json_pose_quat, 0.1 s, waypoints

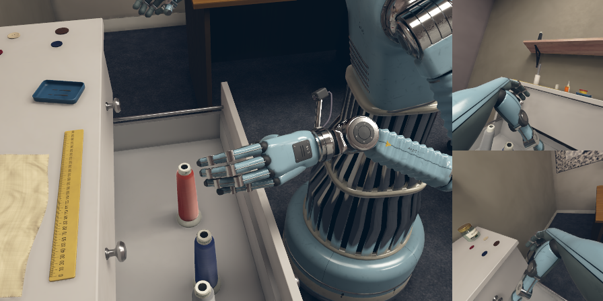R 606 -44 436, 58 59 -56, 53 -80 -30, 108, tips 16 23 126, 25 155 127, 7 155 127, -11 156 122, -28 156 103. L 477 342 322, 77 -41 -49, -61 -68 -39, 108, tips 16 -23 126, 25 -155 127, 7 -155 127, -11 -156 122, -28 -156 103. Camera 535 927 887, -7 -73 -68, -100 10 0
{"right": {"position": [0.606, -0.044, 0.436], "rotation": [0.257, -0.864, -0.190, -0.390], "gripper": 0.108, "thumb": [0.016, 0.023, 0.126], "index": [0.025, 0.155, 0.127], "middle": [0.007, 0.155, 0.127], "ring": [-0.011, 0.156, 0.122], "little": [-0.028, 0.156, 0.103]}, "left": {"position": [0.477, 0.342, 0.322], "rotation": [0.007, 0.765, -0.397, 0.507], "gripper": 0.108, "thumb": [0.016, -0.023, 0.126], "index": [0.025, -0.155, 0.127], "middle": [0.007, -0.155, 0.127], "ring": [-0.011, -0.156, 0.122], "little": [-0.028, -0.156, 0.103]}}

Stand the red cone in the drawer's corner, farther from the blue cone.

{"left": {"position": [0.479, 0.340, 0.320], "rotation": [0.006, 0.763, -0.409, 0.501], "gripper": 0.104, "thumb": [0.016, -0.031, 0.128], "index": [0.025, -0.143, 0.127], "middle": [0.007, -0.143, 0.127], "ring": [-0.011, -0.144, 0.122], "little": [-0.028, -0.148, 0.106]}}
